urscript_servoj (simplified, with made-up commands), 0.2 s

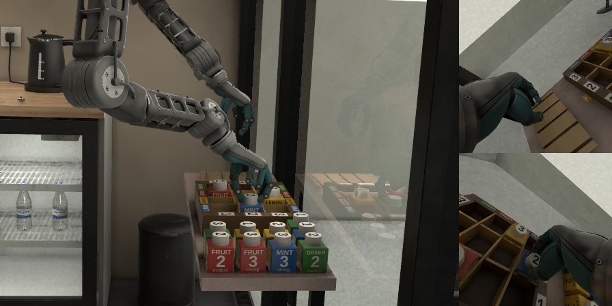R joints -10 23 -46 100 -30 -54 67, 355 -98 81, 8 -1 -100, 100 -4 8, 28, tips 15 24 124, 24 66 126, 6 68 125, -10 43 56. L joints 2 71 -55 119 0 -39 70, 355 290 165, 0 0 -100, -98 18 0, 20, tips 15 -29 124, 24 -64 125, 6 -64 125, -10 -40 66. Torso joints 611. Base. Camera 116 -1829 582, 10 97 -22, 99 -10 4
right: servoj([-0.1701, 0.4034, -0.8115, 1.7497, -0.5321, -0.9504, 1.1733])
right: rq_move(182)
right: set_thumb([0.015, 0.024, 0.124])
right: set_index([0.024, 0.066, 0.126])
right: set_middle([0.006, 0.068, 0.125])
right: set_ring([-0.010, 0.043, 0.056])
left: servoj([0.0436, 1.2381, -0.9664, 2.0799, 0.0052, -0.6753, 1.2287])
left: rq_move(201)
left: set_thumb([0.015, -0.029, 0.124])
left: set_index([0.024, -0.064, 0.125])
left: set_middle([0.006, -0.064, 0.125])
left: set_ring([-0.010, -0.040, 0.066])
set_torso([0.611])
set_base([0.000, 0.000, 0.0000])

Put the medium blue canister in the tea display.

right: servoj([-0.1704, 0.4033, -0.8111, 1.7500, -0.5312, -0.9503, 1.1726])
right: rq_move(175)
right: set_thumb([0.015, 0.022, 0.124])
right: set_index([0.024, 0.068, 0.126])
right: set_middle([0.006, 0.070, 0.126])
left: set_middle([0.005, -0.065, 0.125])
